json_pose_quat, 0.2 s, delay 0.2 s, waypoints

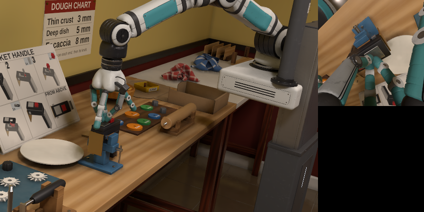R 309 657 159, 0 0 -100, 99 12 0, 0, tips 0 -5 146, 110 -36 132, 6 5 148, -6 3 150, -110 -36 132. Base. Camera -492 1784 640, 47 -83 -29, -84 -52 14
{"arm": {"position": [0.309, 0.657, 0.159], "rotation": [0.001, 0.662, 0.749, 0.001], "gripper": 0.000, "thumb": [0.000, -0.005, 0.146], "index": [0.110, -0.036, 0.132], "middle": [0.006, 0.005, 0.148], "ring": [-0.006, 0.003, 0.150], "little": [-0.110, -0.036, 0.132]}, "base": [0.000, 0.000, 0.000]}

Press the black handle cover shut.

{"arm": {"position": [0.308, 0.656, 0.141], "rotation": [0.001, 0.662, 0.750, 0.001], "thumb": [0.000, -0.002, 0.144], "index": [0.103, -0.033, 0.137], "middle": [0.001, 0.002, 0.145], "ring": [-0.001, 0.000, 0.147], "little": [-0.104, -0.034, 0.137]}, "base": [0.000, -0.001, 0.000]}
